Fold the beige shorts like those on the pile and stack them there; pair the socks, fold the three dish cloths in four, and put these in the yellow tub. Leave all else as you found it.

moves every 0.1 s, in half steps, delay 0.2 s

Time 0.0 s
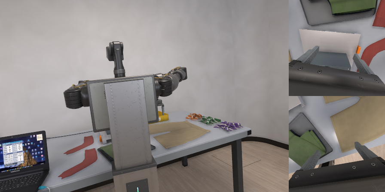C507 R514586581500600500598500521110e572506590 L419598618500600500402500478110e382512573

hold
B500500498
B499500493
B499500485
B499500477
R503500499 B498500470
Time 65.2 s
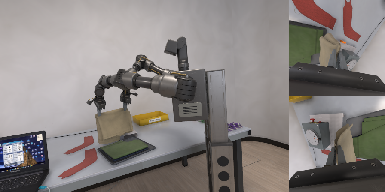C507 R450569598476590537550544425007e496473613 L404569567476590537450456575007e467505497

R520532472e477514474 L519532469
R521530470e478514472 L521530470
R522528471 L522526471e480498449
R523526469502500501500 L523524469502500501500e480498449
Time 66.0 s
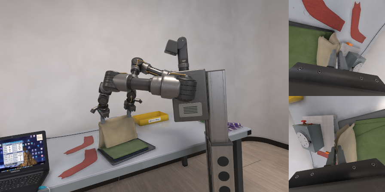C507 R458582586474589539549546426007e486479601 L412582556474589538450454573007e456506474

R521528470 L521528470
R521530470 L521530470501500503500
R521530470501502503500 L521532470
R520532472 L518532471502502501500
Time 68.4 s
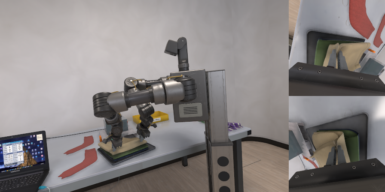C507 R479623553471585544547552429007e473519552 L434623523471585543452448571007e450531439

R512518484 L512518479
R505510494 L505514489500500500500
L502510496
hold
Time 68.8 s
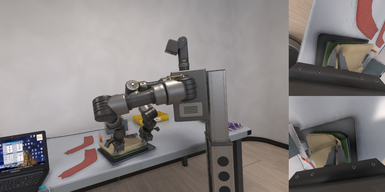C507 R483627548470585544547553430007e475524545 L437627518470585544453447570007e451535433

hold
hold
R499500502498500499531 L497502503498500499531
R497496503 L496498505
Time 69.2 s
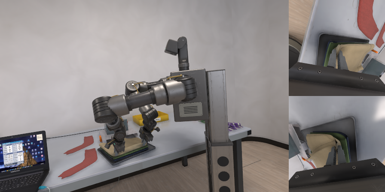C507 R483627548470584545547554430007e475524545 L437627518470584545453446570008e451535433

R495492506 L494496508
R494488508 L493492510
R497484505 L497486505
R500480500 L503480499
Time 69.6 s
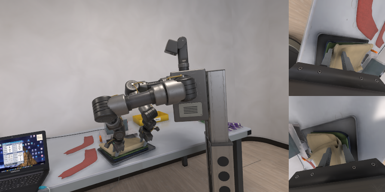C507 R482626549470585544547553429038e475523546 L436626519470584545453446570037e451535434

R504474495 L505472494
R507470490 L507470490e499472493
R512466484 L509464486
R513462482 L513460482
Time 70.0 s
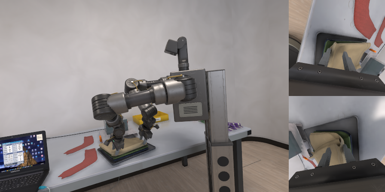C507 R483622549470585544547553429038e475520546 L437622518470585544452447570039e451532434

R513458482 L514458480
R510462483e506478492 L513464482
R508476488 L507478490
L502492496
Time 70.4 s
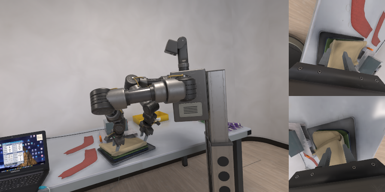C507 R485614545470585544547553429038e476513544 L439614515470585544453447570039e451525430

hold
hold
hold
R494502504497500497472 L498500508496502498472
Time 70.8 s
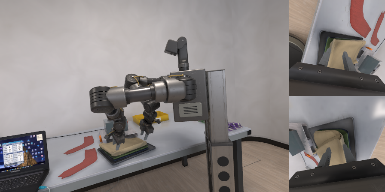C507 R485612544470585544547553429038e476512543 L440612514470585544452447570039e451523428

R487504509494500495500e490484535 L497504516491502496500
R481510518488502492500e489486552 L494508526486500491500
R480516519485500491500 L494514528485500491500
R483520514483500490500 L494518522483500490500
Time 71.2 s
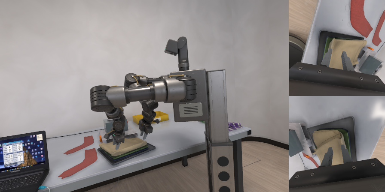C507 R484613545473587542548550428020e475511547 L439613516472587541452450572025e450522432

R490522507483500490500 L497520512483500490500
R496526500484500488500 L500526504484500488500
R499528497484500488500 L503530499484500488500
R501528498486500491500 L503528497486500491500
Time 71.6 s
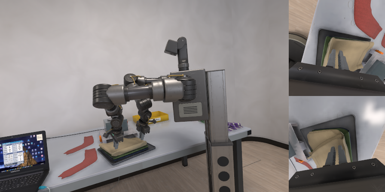C507 R481617548479593532551538423010e472511560 L438617520479593531449463577011e450521443

R503522499489500495500 L501522498489500495500
R502512501
L501504498
R501500498
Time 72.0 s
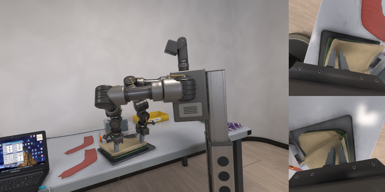C507 R481622548484596523553528420010e471515570 L438622519484596523447473580011e450523450

hold
hold
hold
hold
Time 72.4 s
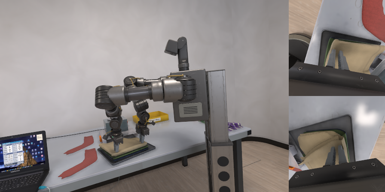C507 R481622547484596523553528420010e471515571 L439622519484596522447473580011e450523451

hold
L500500500
hold
L499500502
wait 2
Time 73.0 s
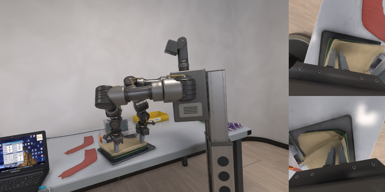C507 R481622547484596523553528420010e471515571 L439622519484596523447473580011e450523451

R500502500 L501502498
R501506498 L502506496e499496502
R503510497 L502512496e500504500
R504512495498500499500 L502512496e501504503
R502512496 L503514497499500497500e500510500
